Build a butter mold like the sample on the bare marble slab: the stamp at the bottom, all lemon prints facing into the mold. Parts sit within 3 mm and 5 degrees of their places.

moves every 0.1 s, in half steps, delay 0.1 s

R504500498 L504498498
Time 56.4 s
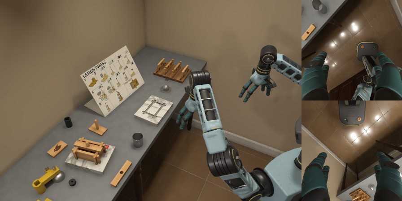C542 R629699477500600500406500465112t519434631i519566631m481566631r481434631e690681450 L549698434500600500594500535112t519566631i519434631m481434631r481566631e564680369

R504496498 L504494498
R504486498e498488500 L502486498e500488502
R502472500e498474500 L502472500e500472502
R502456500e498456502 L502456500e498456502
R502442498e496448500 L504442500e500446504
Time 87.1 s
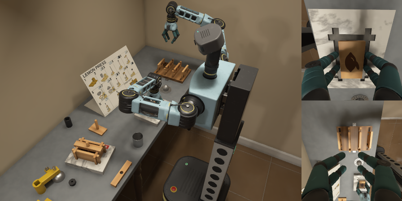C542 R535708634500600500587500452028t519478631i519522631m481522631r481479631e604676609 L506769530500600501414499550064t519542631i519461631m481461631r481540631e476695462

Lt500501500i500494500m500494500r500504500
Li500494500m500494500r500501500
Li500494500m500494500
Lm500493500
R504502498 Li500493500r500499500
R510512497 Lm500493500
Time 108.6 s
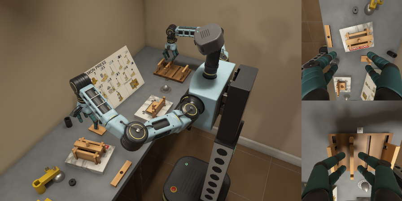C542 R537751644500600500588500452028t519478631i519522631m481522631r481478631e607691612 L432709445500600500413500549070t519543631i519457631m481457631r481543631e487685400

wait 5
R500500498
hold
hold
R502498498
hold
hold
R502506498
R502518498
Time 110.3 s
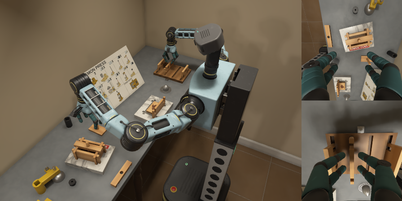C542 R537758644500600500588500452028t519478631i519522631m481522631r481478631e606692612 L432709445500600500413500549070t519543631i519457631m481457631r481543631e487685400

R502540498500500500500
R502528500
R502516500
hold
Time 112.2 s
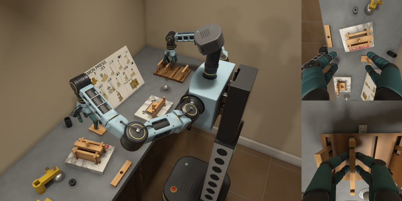C542 R537764644500600500588500452007t519490631i519513631m481513631r481490631e605693612 L432709445500600500413500549070t519543631i519457631m481457631r481543631e487685400

R502494498
R502486498t500522488r500533478
R502474498t500521488
R502464498e502486498
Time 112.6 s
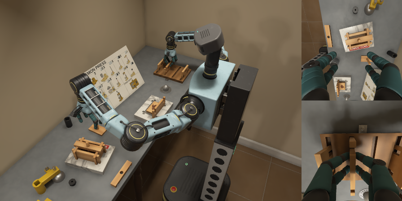C542 R537763644500600500588500452005t519491630i519513631m481512631r481491631e606693612 L432709445500600500413500549070t519543631i519457631m481457631r481543631e487685400

R502448498
R502430498
R502422500
R502422500
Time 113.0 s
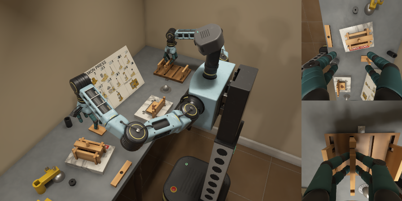C542 R537755644500600500588500452005t519491630i519513631m481512631r481491631e607691612 L432709445500600500413500549070t519543631i519457631m481457631r481543631e487685400

R502436500
R500452498
R500470498
hold
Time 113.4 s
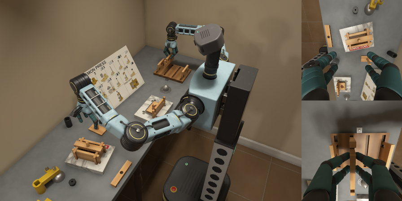C542 R537746644500600500588500452005t519491630i519513631m481512631r481491631e607689612 L432709445500600500413500549070t519543631i519457631m481457631r481543631e487685400

hold
hold
hold
R502486498
R502472496
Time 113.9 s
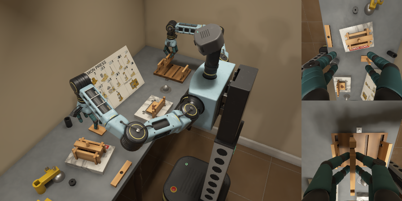C542 R537744644500600500588500452005t519491630i519513631m481512631r481491631e607689612 L432709445500600500413500549070t519543631i519457631m481457631r481543631e487685400

R496444484
R491424469i500468480
R479420438498500500500
R470430407
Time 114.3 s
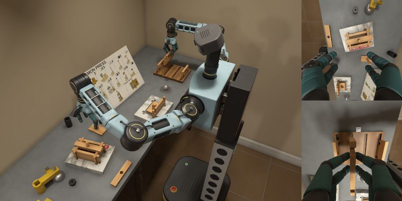C542 R536735641500600500588500452005t519491630i519513631m481512631r481491631e606687611 L432709445500600500413500549070t519543631i519457631m481457631r481543631e487685400

R462454381e486476497
R458476368496500500500e482476498
R456490362
R455498360
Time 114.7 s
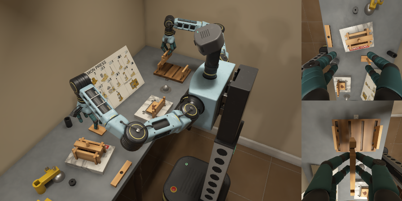C542 R530728624500600499588500452005t519491630i519513631m481512631r481491631e604683611 L432709445500600500413500549070t519543631i519457631m481457631r481543631e487685400

R455500360496500500500
R455500360494502501500
R455500358
R453500358e432468489
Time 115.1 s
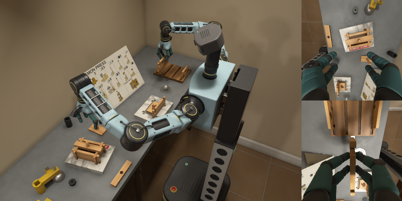C542 R522728602500600498587499451005t519491630i519513631m481512631r481491631e597680611 L432709445500600500413500549070t519543631i519457631m481457631r481543631e487685400

R453500358496500500500e424464484
R455500360496500500500e419464478
R455500360494500501500t500520489i500468479e415464473
R455500360e410468467
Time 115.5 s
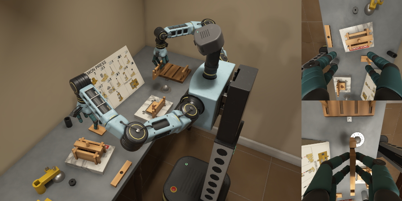C542 R515728580500600497587499451005t519491630i519513631m481512631r481491631e585674607 L432709444500600500413500549070t519543631i519457631m481457631r481543631e487685400

R455500358
R455502360
R456512362494502503500
R458528368
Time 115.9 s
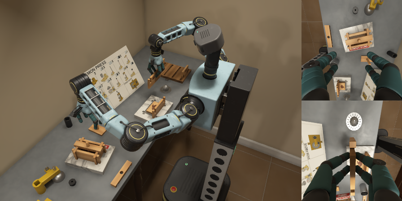C542 R507728558500600496587498451005t519491630i519512630m481512631r481491631e570670600 L432709444500600500413500549070t519543631i519457631m481457631r481543631e487685400

R467558391
R476584420
R487594453
R496590476e469528489
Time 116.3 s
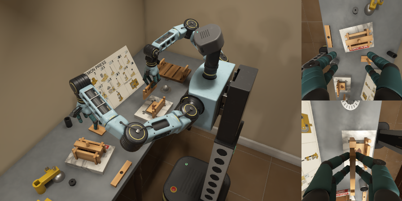C542 R501737541500600495587498450005t519491630i519512630m481512631r481491631e558672594 L432709444500600500413500549070t519543631i519457631m481457631r481543631e487685400

R501576492
R504564498
R504548500
R502536500
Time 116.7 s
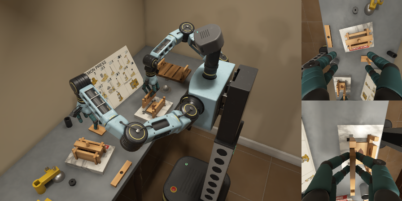C542 R501750539499600494587498450005t519491630i519512630m481512631r481491631e555676593 L432709444500600500413500549070t519543631i519457631m481457631r481543631e487685400

R502520500498500500500
hold
hold
hold
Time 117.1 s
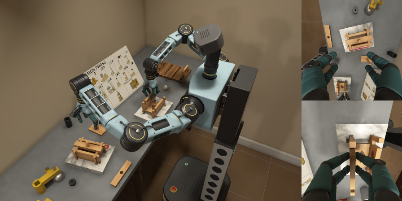C542 R501753539499600493587497450005t519491630i519512630m481512631r481491631e555677594 L432709444500600500413500549070t519543631i519457631m481457631r481543631e487685400

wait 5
R504500502
hold
hold
hold
R502500502
R500502504
R499506506
R499508506500500502500t500519490i500468478m500466478
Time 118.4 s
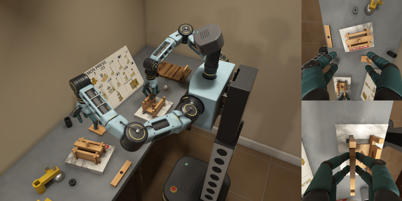C542 R501754539499600493587497450005t519491630i519512630m481512631r481491631e555677594 L432709444500600500413500549070t519543631i519457631m481457631r481543631e487685400

R500512504
R502512502
R504514500
R504512500
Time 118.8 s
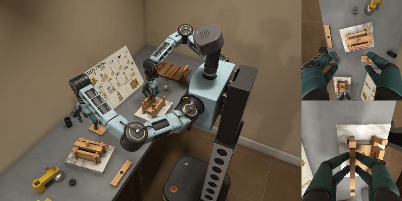C542 R500756540499600493587498450005t519491630i519512630m481512631r481491631e554678594 L432709444500600500413500549070t519543631i519457631m481457631r481543631e487685400

R504514500
R504512500
R504512500
R504510502
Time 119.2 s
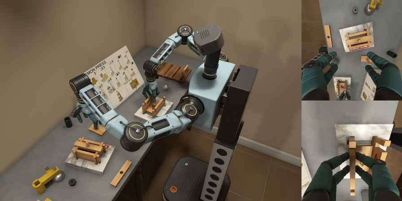C542 R501758540499600493587498450005t519491630i519512630m481512631r481491631e554679594 L432709444500600500413500549070t519543631i519457631m481457631r481543631e487685400

R504510504
R507508505
R507506505
R504506504504500498500
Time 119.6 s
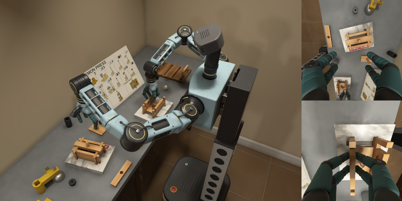C542 R501760540499600493587498450005t519491630i519512630m481512631r481491631e554680594 L432709444500600500413500549070t519543631i519457631m481457631r481543631e487685400

R502506500506500497500
R500508498508500495500
R500510498508500495500
R502508498
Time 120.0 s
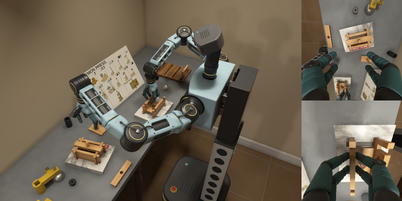C542 R501761540500600496587498450005t519491630i519512630m481512631r481491631e552680592 L432709444500600500413500549070t519543631i519457631m481457631r481543631e487685400

hold
hold
hold
hold
